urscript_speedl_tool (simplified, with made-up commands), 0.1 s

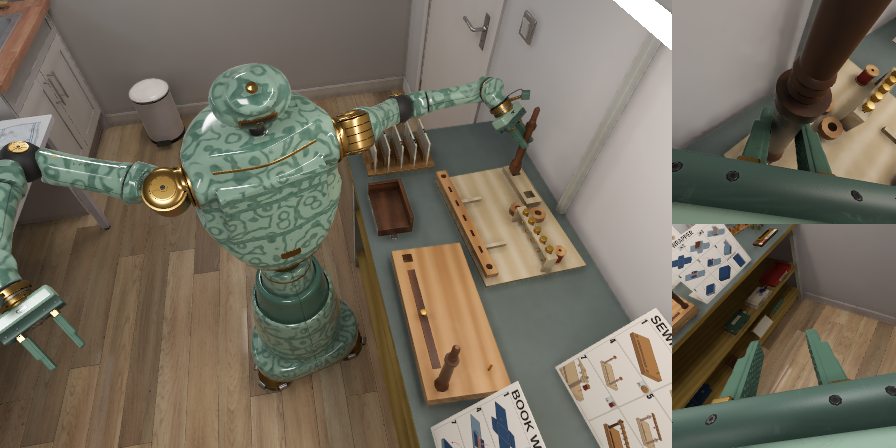R -541 780 325, 63 53 -56, -66 0 -75, 46. L 568 989 1092, 61 61 -51, -64 0 -77, 24. Base. Camera 1173, -3 79 62, 100 4 0

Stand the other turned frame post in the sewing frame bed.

right: speedl(in_tool([0.000, 0.000, 0.000, 0.00, 0.00, 0.00]), a=5)
right: rq_move(147)
left: speedl(in_tool([0.018, 0.221, -0.025, -0.52, 0.09, 0.38]), a=5)
left: rq_move(223)
set_base([0.000, 0.000, 0.00])
